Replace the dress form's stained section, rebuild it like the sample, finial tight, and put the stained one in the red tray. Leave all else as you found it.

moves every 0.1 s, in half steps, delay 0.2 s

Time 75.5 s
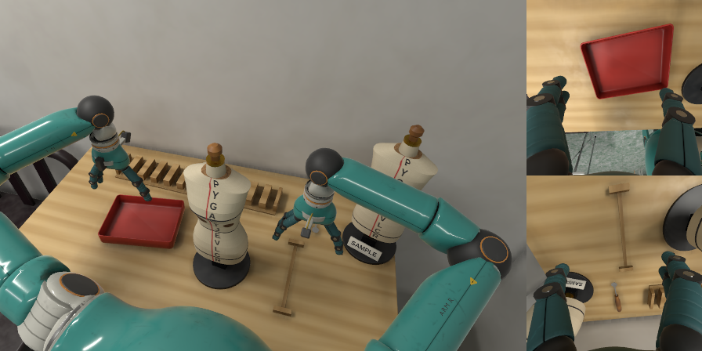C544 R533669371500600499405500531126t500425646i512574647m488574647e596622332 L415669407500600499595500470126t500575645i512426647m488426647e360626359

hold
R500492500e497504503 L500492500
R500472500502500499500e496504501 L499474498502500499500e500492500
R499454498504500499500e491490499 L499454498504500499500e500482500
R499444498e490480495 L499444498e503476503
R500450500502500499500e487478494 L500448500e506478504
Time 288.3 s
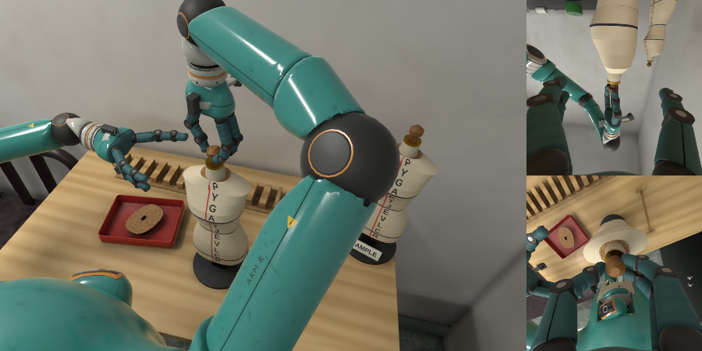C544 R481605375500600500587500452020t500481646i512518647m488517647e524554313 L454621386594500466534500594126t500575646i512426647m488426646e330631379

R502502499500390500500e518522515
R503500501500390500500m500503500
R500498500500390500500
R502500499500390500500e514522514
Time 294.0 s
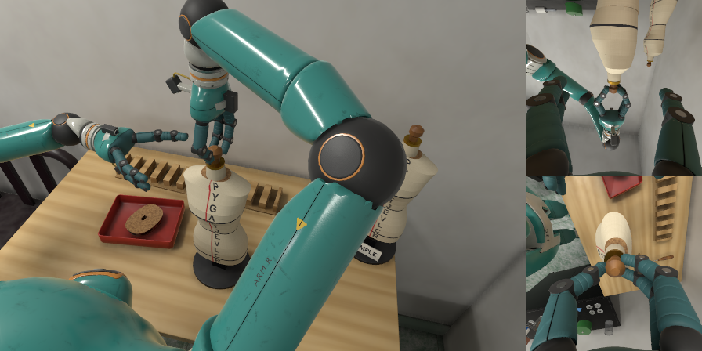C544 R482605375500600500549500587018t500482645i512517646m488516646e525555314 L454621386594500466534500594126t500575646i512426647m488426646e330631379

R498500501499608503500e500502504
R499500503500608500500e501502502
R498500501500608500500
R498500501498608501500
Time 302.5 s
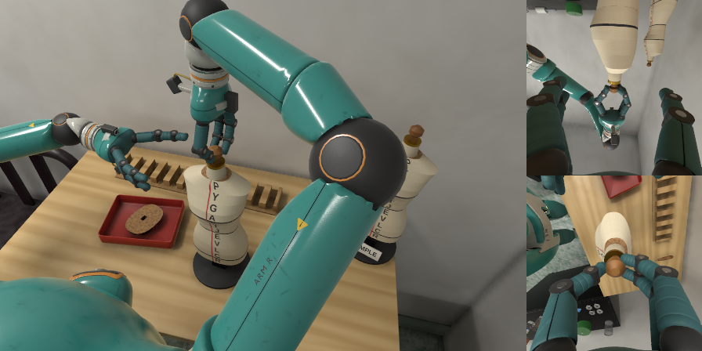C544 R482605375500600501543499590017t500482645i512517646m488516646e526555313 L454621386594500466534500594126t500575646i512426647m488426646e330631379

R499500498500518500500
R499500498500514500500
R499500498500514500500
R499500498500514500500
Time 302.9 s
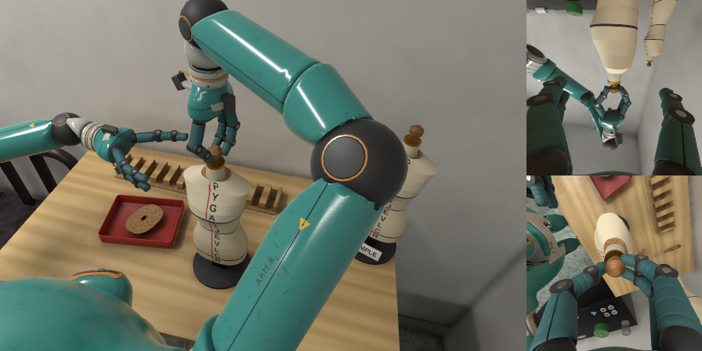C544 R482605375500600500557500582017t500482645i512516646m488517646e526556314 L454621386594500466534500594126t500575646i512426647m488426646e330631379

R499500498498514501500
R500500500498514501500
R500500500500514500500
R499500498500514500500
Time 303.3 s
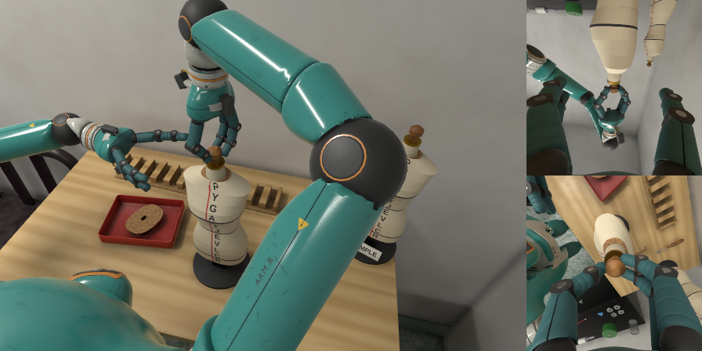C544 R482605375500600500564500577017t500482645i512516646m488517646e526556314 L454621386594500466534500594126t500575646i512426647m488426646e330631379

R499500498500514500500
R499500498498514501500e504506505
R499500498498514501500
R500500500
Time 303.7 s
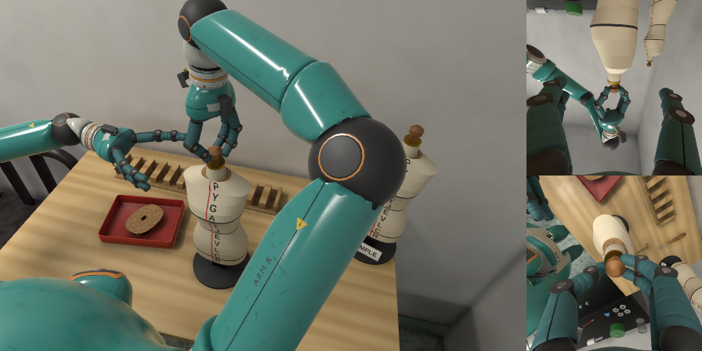C544 R482605375500600500570499571017t500482645i512516646m488517647e525555313 L454621386594500466534500594126t500575646i512426647m488426646e330631379

hold
hold
hold
Rt500515494i500489496m500487495 L493500498
Rt500499500i500499500m500499500 L483500495
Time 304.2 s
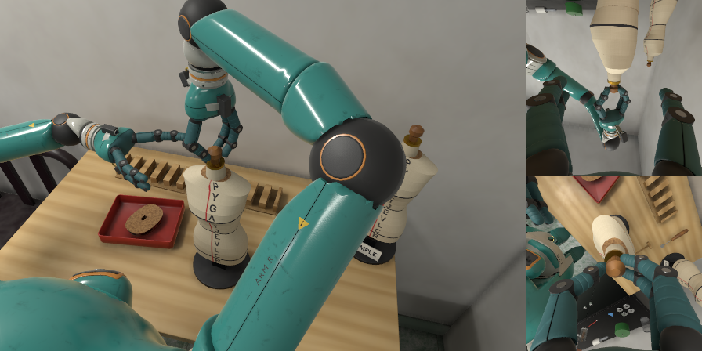C544 R482605375500600500573500568017t500482645i512516646m488517647e526556314 L454621386594500466534500594126t500575646i512426647m488426646e330631379

R499496498500498500500t500498500i500501500m500501500 L469500492
R499490498500488500500t500498500i500503500m500502500 L459500492
R500476500500466500500t500498500i500504500m500503500 L454500491
R503462501500446500500t500493500i500509500m500509500 L454500491
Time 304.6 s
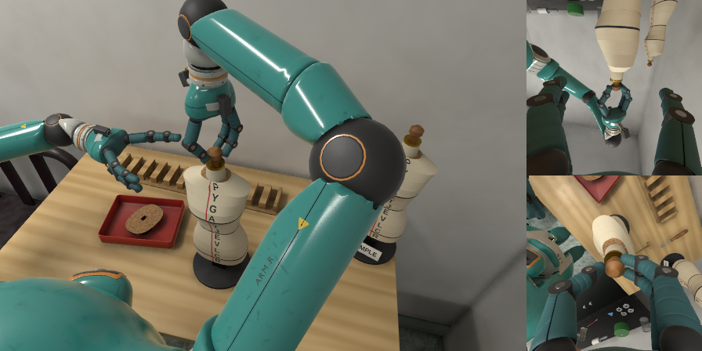C544 R482605375500600500571500570022t500479645i512517646m488519647e526556314 L449621385594500467533500594126t500575646i512426647m488426646e327631376

R509458497500434500500t500484500i500517500m500516499 L466500494
R519460489500428500500t500484500i500517500m500516499 L479500495
R543470478502434499500i500512500e531508480 L490500497
R564482466500442500500m500506500e547512466
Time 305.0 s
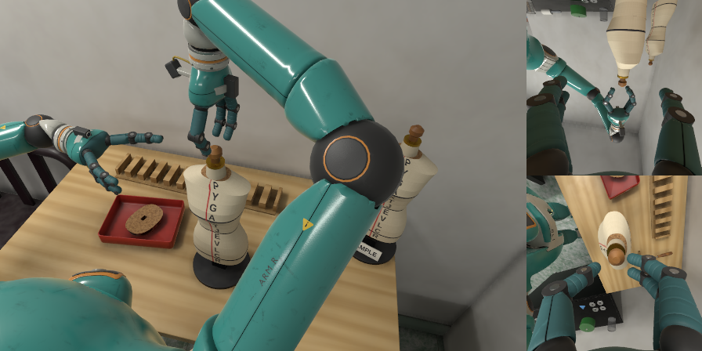C544 R483597374500600500536500593044t500469646i512529646m488530647e526557316 L440621383594500467533500594126t500575646i512426647m488426646e319629370

R578490456500448500500e557518458
R582494457500452500500e558524455
R580494457499454498500e550524458
R575494460499458498500e544524458
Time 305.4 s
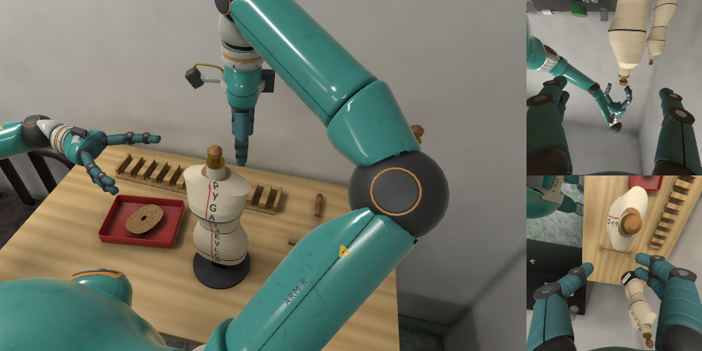C544 R497593366500600501493499600059t500461645i512537646m488538646e536560309 L439621383594500467533500594126t500575646i512426647m488426646e318629369

R555494469500470500500
R535498480500480500500
R516498492499490498500
R504500499
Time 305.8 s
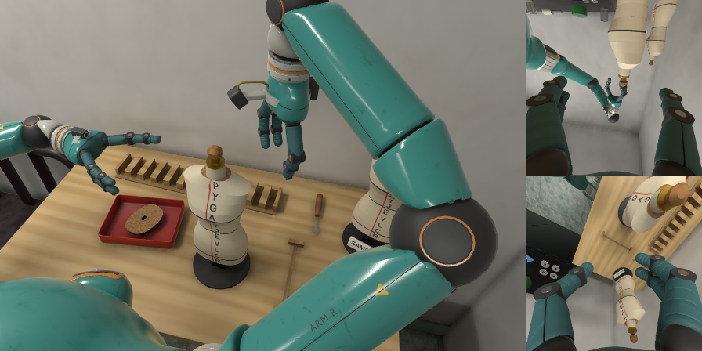C544 R511592358499600501467499594060t500461645i512537646m488538647e546565300 L439621383594500466534500594126t500575646i512426647m488426646e318629369

hold
hold
hold
hold
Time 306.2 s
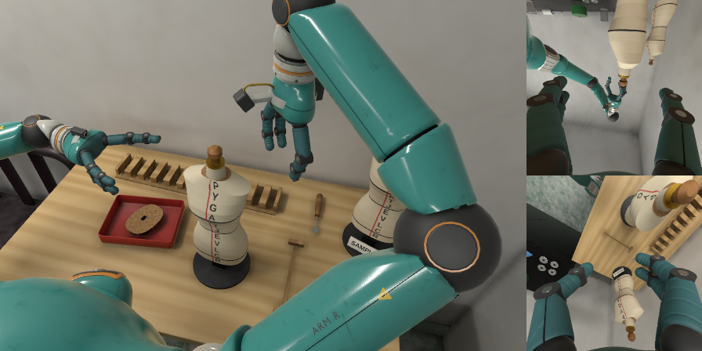C544 R513592358500600500464500593060t500461645i512537646m488538647e547566299 L439621383594500466534500594126t500575646i512426647m488426646e318629369

hold
hold
hold
hold
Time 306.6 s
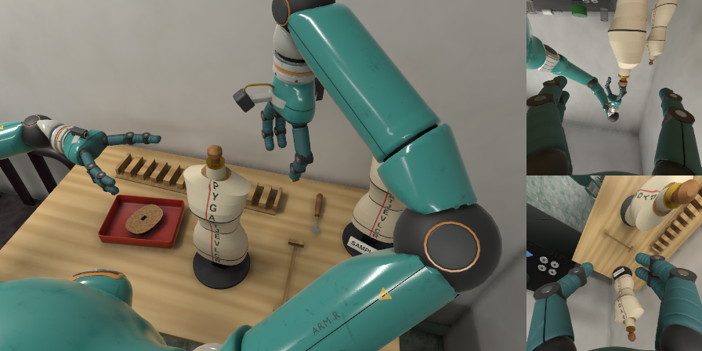C544 R513592358500600500464500593060t500461645i512537646m488538647e547566299 L439621383594500466534500594126t500575646i512426647m488426646e318629369

hold
hold
hold
hold
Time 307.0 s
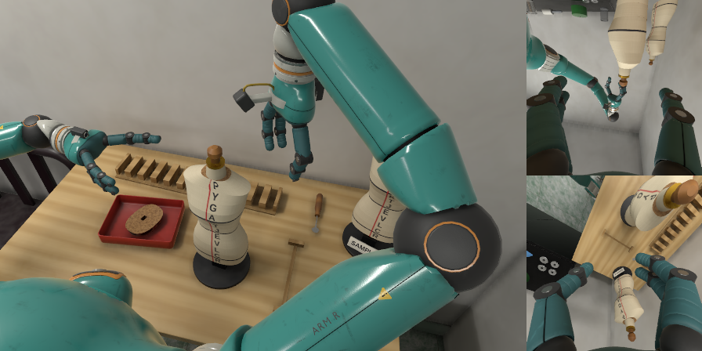C544 R513592358500600500464500593060t500461645i512537646m488538647e547566299 L439621383594500466534500594126t500575646i512426647m488426646e318629369

done
